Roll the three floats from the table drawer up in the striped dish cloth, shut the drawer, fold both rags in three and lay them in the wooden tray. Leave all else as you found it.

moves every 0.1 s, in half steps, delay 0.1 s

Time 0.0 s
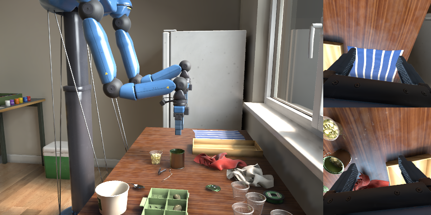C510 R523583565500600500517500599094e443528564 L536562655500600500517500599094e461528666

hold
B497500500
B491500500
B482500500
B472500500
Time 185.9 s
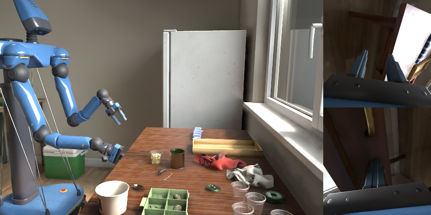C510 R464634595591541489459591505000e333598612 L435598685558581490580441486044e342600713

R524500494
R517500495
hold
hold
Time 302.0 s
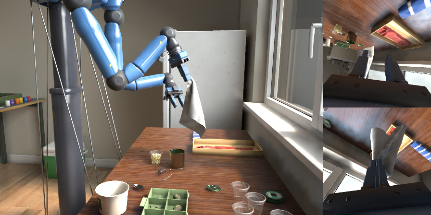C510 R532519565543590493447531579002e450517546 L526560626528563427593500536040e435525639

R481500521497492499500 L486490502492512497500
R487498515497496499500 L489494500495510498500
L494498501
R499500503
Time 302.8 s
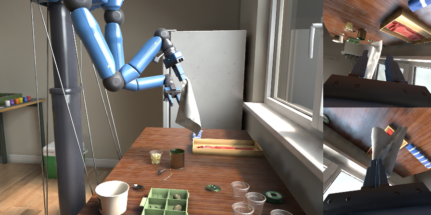C510 R527519570544589492444534575002e447518548 L522558626521556420597501526040e437525640

hold
hold
hold
hold
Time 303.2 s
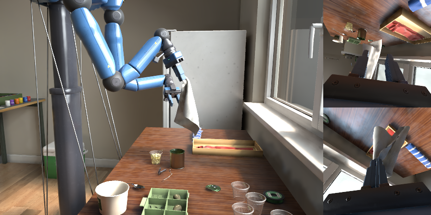C510 R527519570544589492444534575002e447518548 L522558626521556420597501526040e437525640

hold
hold
hold
hold
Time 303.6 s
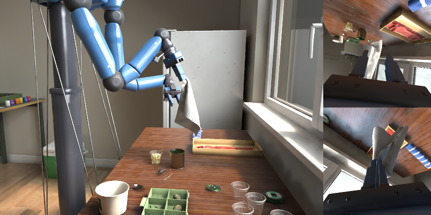C510 R527519570544589492444534575002e447518548 L522558626521556420597501526040e437525640

hold
R497500508 L497500519508502499500
R495502518 L495502539515504500496
R492502527 L495506559523506498500
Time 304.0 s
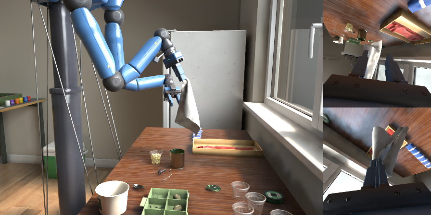C510 R527519572544589492444534575002e447518549 L522558629521559422597499525040e438525641

R493504538500498500500 L497508571530510498492
R490508551502498499500 L498508575532510499500
R488512558503498501500 L498510571532510499489
R486514558503500501500 L499510562532510499500
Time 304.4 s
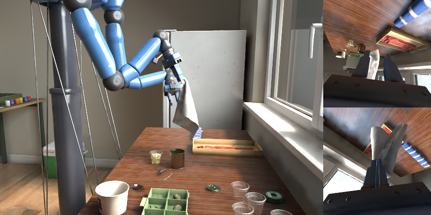C510 R525520579544589493443534575002e446518551 L521560643517572433598494519032e441525643

R489516559504500500500 L499510553532510499497
R489518559505498502500 L501510546534510498500
R489520559505498502500 L502512539534510498500
R491520559505498502500 L503514531531510497500
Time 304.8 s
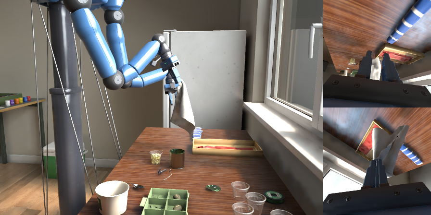C510 R523524593543590496442532575002e445517555 L521562655514587452599489509026e444524645

R494522560505498502500 L507514525531510497500
R494524562506498504500 L507514521531510497500
R495526563506498504500 L509516520531512497500
R497530567508498503500 L512518517531514497500
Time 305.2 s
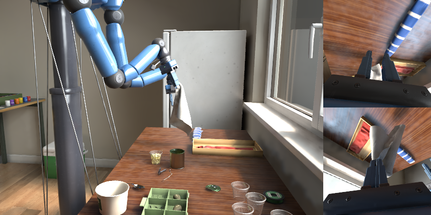C510 R521529606542591499441528576002e446515560 L522565661513596474599486498026e444524643

R498534564509498505500 L515518513530512498500
R497534552507498506500 L512514508523510498500
R496536530505498507500 L508510503517508499500
R494540496501500508500 L503506503511504500500
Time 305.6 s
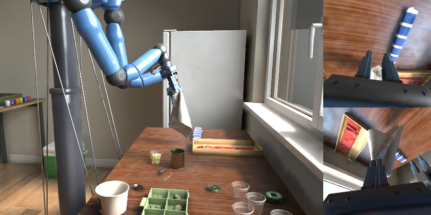C510 R521538621538593504439521577002e447513565 L525570664513599495598486484026e443525642

R491542465499500507500
R489542450497500508500 L499498498
R489542446497500508500
R489540446496500506500
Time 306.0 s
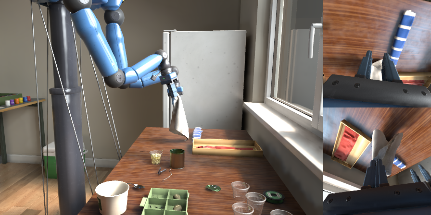C510 R519546615533594504438518577002e445516560 L526570665513599498598487483026e443525642

R491540449496500506500
R492540451496500506500 L500500500
R492540451498500505500
R491540449498500505500
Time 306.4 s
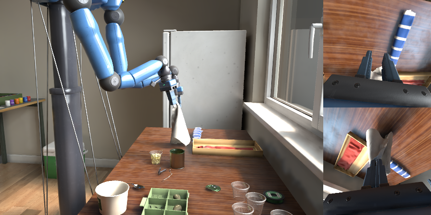C510 R517557602527596501437517576002e440520552 L526570665513599498598487483026e443525642

R491540449498502505500
R492540451498502505500
R492540451498500505500
R492540451498500505500
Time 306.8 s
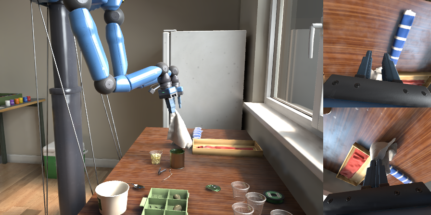C510 R515565592524597500438516576002e437521547 L526570665513599498598487483026e443525642

R491540449498500505500
R491538449499500507500
R492538451499500507500
R492538451498500505500
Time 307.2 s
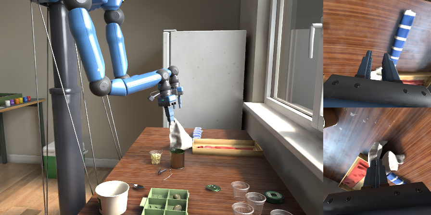C510 R513573581519598499437513576002e433523542 L526570665513599498598487483026e443525642

R491536454500500504500
R492532462500500504500
R495526469500500504500
R496518476
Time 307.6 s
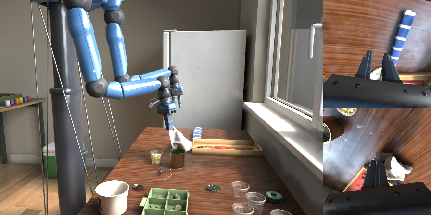C510 R511582571516599498436511576002e430524539 L526570665513599498598487483026e443525642

R497512484499500503500
R499506492
R499500498
hold
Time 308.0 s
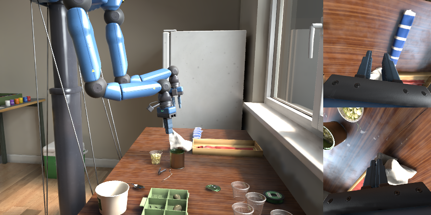C510 R511585567513599498436510576002e429524538 L526570665513599498598487483026e443525642

hold
hold
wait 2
L499506487
L499514474
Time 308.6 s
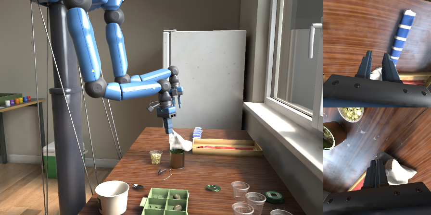C510 R511585567513599498436510576002e429524538 L526570664513599498598487483026e442525641

L499526454499500503500
L497532440500500504500
L499538433502500504500
L499542428502500504500
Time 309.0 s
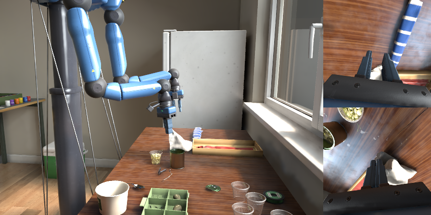C510 R511585567513599498436510576002e429524538 L525576653511599498598489483026e440525640

L500542426500500504500
L500542426500500504500
L498542426501500506500
L498542426501500506500
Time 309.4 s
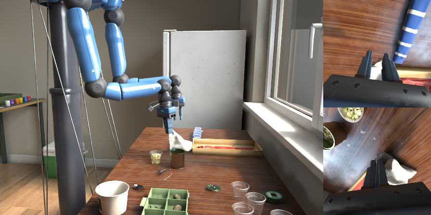C510 R511585567513599498436510576002e429524538 L525586637507600499598493483026e442525638

L500544426500500504500
L498544426500500504500
L499542433500500504500
L499538439498500505500
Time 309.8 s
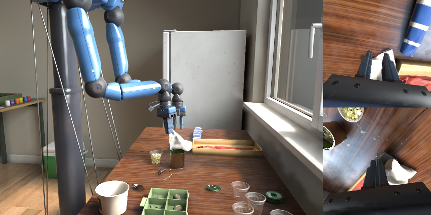C510 R511585567513599498436510576002e429524538 L525595622503600500599497483026e445524636

L499530454500500504500
L500518470499500503500
L500508485
hold
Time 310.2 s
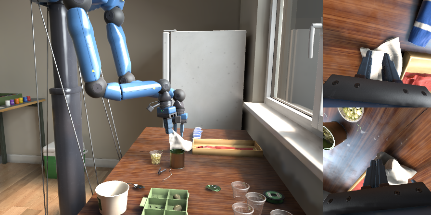C510 R511585567513599498436510576002e429524538 L525602611500600500599500483026e451523633

L498500501500500500500
hold
hold
L501504497500502500500
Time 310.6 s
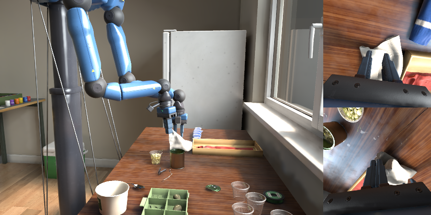C510 R511585567513599498436510576002e429524538 L525602611500600500599500483026e451523633

L500508496500504500500
L499514494500506500500
L500518491500506500500
L501520493500504500500
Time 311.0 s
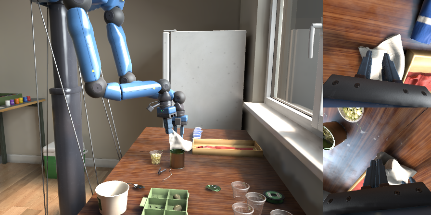C510 R511585567513599498436510576002e429524538 L525605610500600500598500480026e451523633

L500522496500504500500
L498522496
L499520498
L499516498
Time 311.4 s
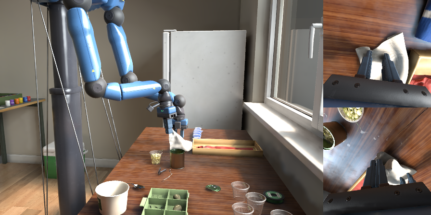C510 R511585567513599498436510576002e429524538 L525610609500600500597500478026e453523632

L500512500
L500506500
hold
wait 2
L500500500500500500494
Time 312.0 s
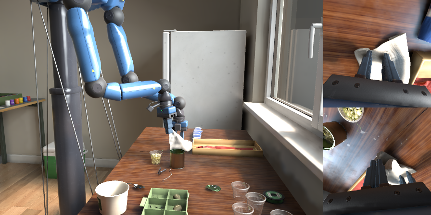C510 R511585567513599498436510576002e429524538 L525612609500600500597500478026e455522632

hold
L502502499500500500492
hold
L500500500
L500500500500500500493
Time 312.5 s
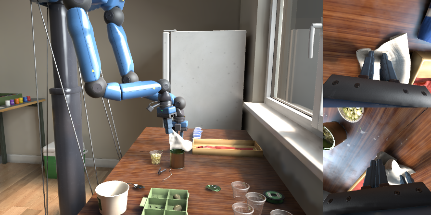C510 R511585567513599498436510576002e429524538 L525612609500600500597500478018e455522632

hold
hold
hold
L502502499500500500496
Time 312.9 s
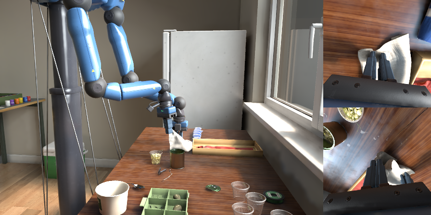C510 R511585567513599498436510576002e429524538 L525612609500600500597501478011e455522632

hold
L502500499500500500497
hold
hold
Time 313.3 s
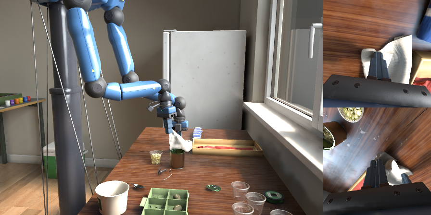C510 R511585567513599498436510576002e429524538 L525612609499600500597501478000e456522631

hold
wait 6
L498492501499500498500
L499482503
L499474503499498498500
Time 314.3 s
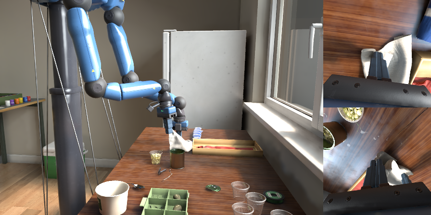C510 R511585567513599498436510576002e429524538 L525611609500600500597500478000e455522632

L496466502498498496500
L495462502
L496462502500498496500
L496462502
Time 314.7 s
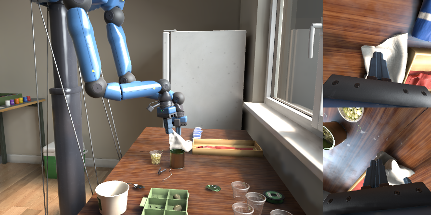C510 R511585567513599498436510576002e429524538 L525603609502600499598497479000e449524634

L496464502499500498500
L497472503499500498500
L498480501
L500488500
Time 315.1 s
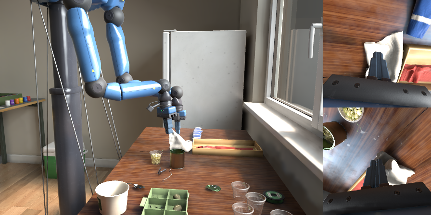C510 R511585567513599498436510576002e429524538 L524596610505600499598495480000e446524635

L500496500
hold
hold
L500504500500500500507
L502510499501502502514
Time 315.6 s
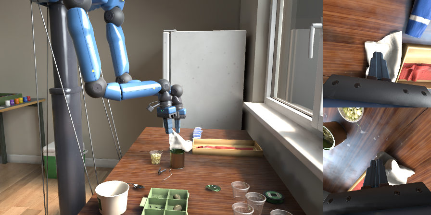C510 R511585567513599498436510576002e429524538 L524595610504600499598495479000e446524635

L505516498500502504500
L507522495501502506524
L505526496502504505500
L505526496502504504519
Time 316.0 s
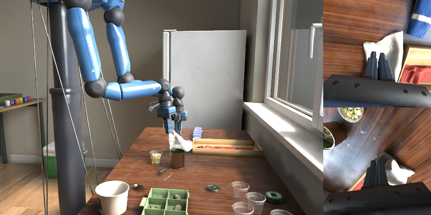C510 R511585567513599498436510576002e429524538 L525599609501600499598499478015e449524634

L503526497
L503528497501500502500
L501528497
L502526499
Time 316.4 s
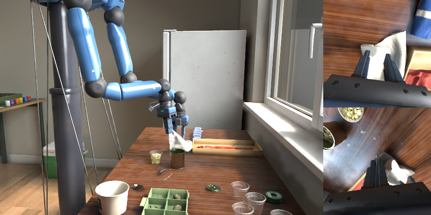C510 R511585567513599498436510576002e429524538 L526606608499600501597501477034e454522632

L502526499
L500524500
L498518501
L500512500
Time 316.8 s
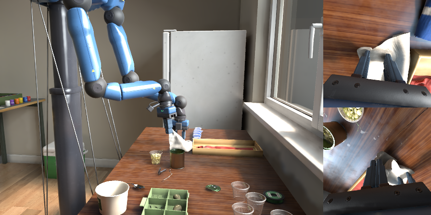C510 R511585567513599498436510576002e429524538 L526612608499600501597501477034e456522631

hold
hold
hold
L500504500498500501492
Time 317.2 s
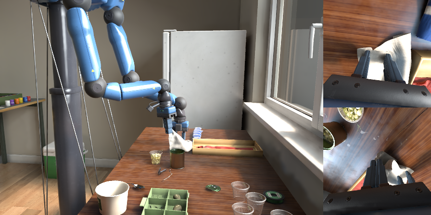C510 R511585567514599498436510576002e429524538 L526612608499600501597501477034e457522631

hold
L498504501
hold
hold
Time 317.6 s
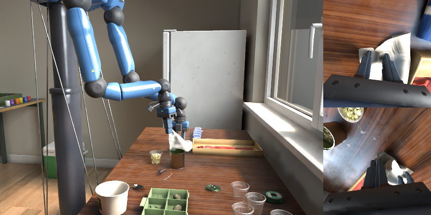C510 R511585567513599498436510576002e429524538 L526612608499600500597501477026e457522631

hold
L497504499500500500494
hold
hold
L498504501500500500494
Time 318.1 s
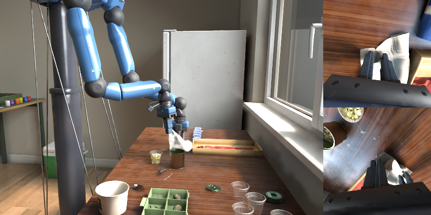C510 R511585567513599498436510576002e429524538 L526612608499600500597501477020e457522631

hold
L496504502501500502493
L496504502501500502493
L496506500
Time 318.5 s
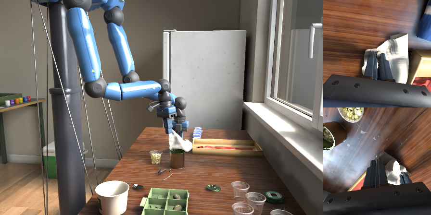C510 R511585567513599498436510576002e429524538 L526612608499600501597501477006e457522631

hold
L496504502498500501500
hold
hold
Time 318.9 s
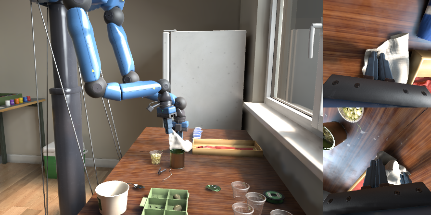C510 R511585567513599498436510576002e429524538 L525612608499600500597501477006e456522631

hold
L496500502
L496492500
L498482501500500500495
L498472501
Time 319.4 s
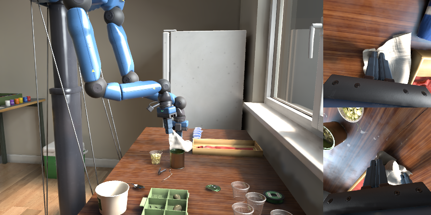C510 R511585567513599498436510576002e429524538 L525611608499600500597501477005e456522631

L498468501499500498500
L498468501
L496470502499498498500
L498470501500498496500
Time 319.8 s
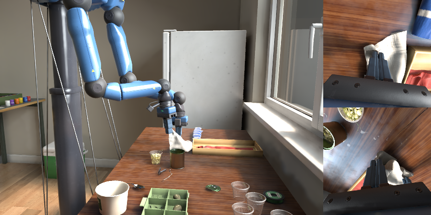C510 R511585567513599498436510576002e429524538 L525604609500600500597500477003e452523632

L499470503499498494500
L497472503498496495500
L496478502498496496500
L496486502
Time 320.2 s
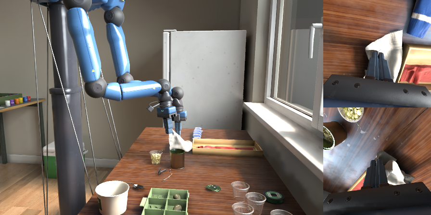C510 R511585567513599498436510576002e429524538 L524598609504600499598496479003e448524634

L498492501499500498500
hold
hold
hold
hold
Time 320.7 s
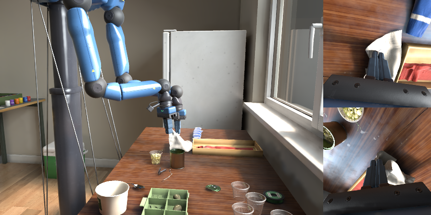C510 R511585567513599498436510576002e429524538 L524596609505600498598495480003e446524635

hold
R499492503 L498490505
R499482507 L496476511501498497500
R497468512499498498500 L494462516500498496500
R497458517 L492450521500498496500
